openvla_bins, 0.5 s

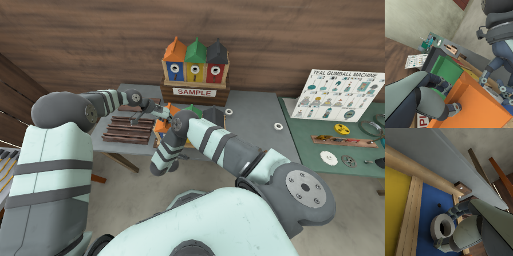R -136 49 728, 6 -85 52, -64 37 67, 44, tips 8 13 105, 19 69 106, 3 72 107, -9 32 70. L -136 -37 662, 3 37 93, -100 -7 6, 16, tips 12 -25 104, 19 -55 105, 5 -54 105, -9 -35 50. Base. Camera 1520, 0 -53 -85

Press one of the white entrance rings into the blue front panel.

131 118 133 128 128 128 93 128 128 128 128 128 128 128 128 128 128 128 128 128 128 128 128 128 128 6 128 128 128 128 128 128 128 128 128 128 128 128 128 128 128
